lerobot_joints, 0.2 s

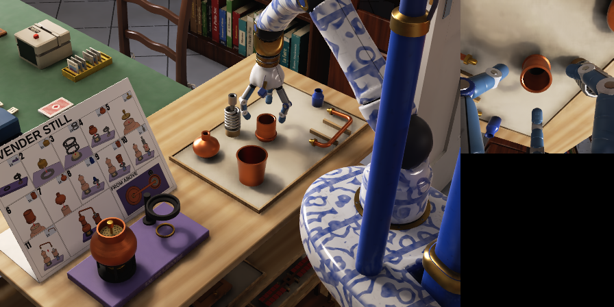R joints -14 42 -17 96 17 45 -32, 554 17 97, -1 1 -100, 93 36 0, 86, tips 0 -51 147, 44 26 147, -44 25 146. Torso joints 528. Base. Camera -781 841 1221, 68 -37 -63, -48 -88 0
{"j1.pos": -14.3, "j2.pos": 42.1, "j3.pos": -17.2, "j4.pos": 96.0, "j5.pos": 16.9, "j6.pos": 44.7, "j7.pos": -32.3, "grip.pos": 61, "thumb_x.pos": 0.0, "thumb_y.pos": -51.1, "thumb_z.pos": 146.6, "index_x.pos": 44.1, "index_y.pos": 25.6, "index_z.pos": 146.8, "middle_x.pos": -44.2, "middle_y.pos": 25.2, "middle_z.pos": 146.4, "t1.pos": 528.3, "forward.pos": 0.0, "left.pos": 0.0, "turn_left.pos": 0.0}

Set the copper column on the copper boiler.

{"j1.pos": -14.1, "j2.pos": 42.5, "j3.pos": -17.2, "j4.pos": 96.0, "j5.pos": 16.9, "j6.pos": 44.1, "j7.pos": -32.5, "grip.pos": 61, "thumb_x.pos": 0.0, "thumb_y.pos": -50.8, "thumb_z.pos": 146.3, "index_x.pos": 44.4, "index_y.pos": 25.1, "index_z.pos": 146.2, "middle_x.pos": -44.7, "middle_y.pos": 25.5, "middle_z.pos": 146.1, "t1.pos": 528.3, "forward.pos": 0.1, "left.pos": 0.1, "turn_left.pos": 0.0}
